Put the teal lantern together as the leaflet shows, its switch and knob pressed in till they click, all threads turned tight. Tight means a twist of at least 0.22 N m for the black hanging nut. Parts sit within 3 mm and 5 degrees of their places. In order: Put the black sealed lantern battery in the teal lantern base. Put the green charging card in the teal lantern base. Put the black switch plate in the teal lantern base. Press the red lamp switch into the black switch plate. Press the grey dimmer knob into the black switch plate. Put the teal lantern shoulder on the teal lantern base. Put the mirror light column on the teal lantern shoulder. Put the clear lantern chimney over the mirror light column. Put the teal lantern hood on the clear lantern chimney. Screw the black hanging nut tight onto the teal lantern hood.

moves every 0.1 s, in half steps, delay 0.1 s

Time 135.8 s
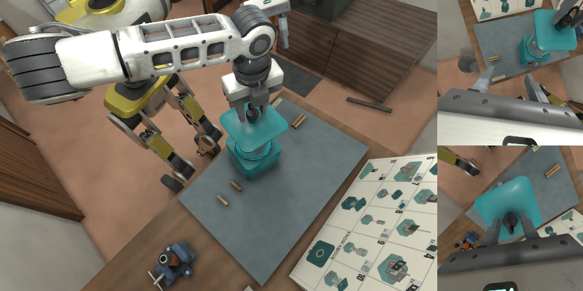C561 R509611328500600500580500560043e441547306 L526609376516582445404500473065e524605465

R500500500501390498500e500516487
R500500500500390500500
R500500500500390500500
R500502500500390500500
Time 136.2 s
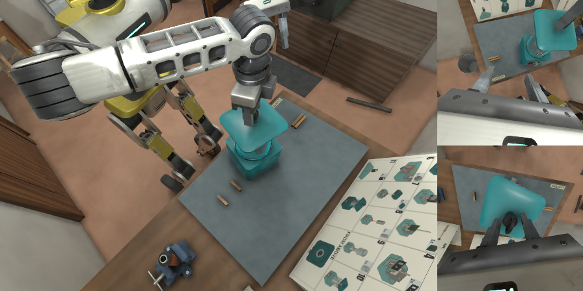C561 R509611328500600500518500598043e441551303 L526609376516582445404500473065e524605465

R500500500500388500500
R500500500500388500500
R500500500500390500500e502514492
R500500500500390500500
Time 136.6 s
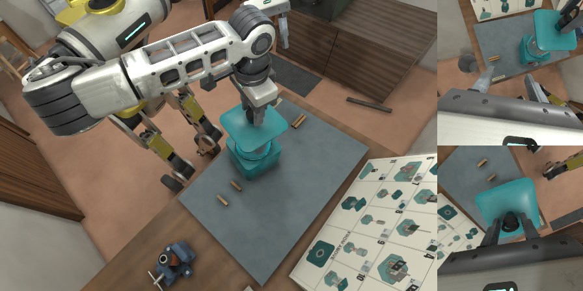C561 R509611328500600500438500578043e442555301 L526609376516582445404500473065e524605465

R500500500500390500500
R500500500500390500500
R500500500500390500500
R500500500500414500460e501508498
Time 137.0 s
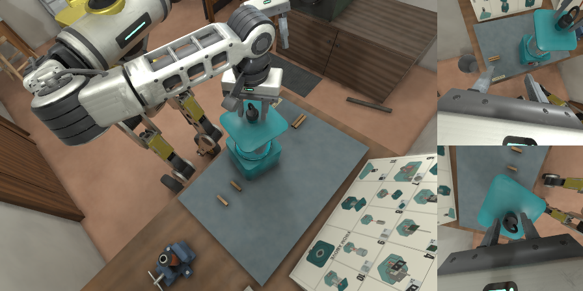C561 R509611328500600500400500505043e443559299 L526609376516582445404500473065e524605465

R500502500500460500460
R500500500500490500471
hold
R500500500500526500500
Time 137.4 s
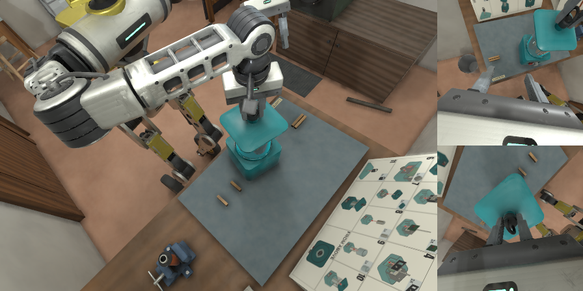C561 R509611328500600500401500490028e443560299 L526609376516582445404500473065e524605465

R500500500500572500500
R500500500500602500500
R500500500500610500500
R500500500500610500500e497478510
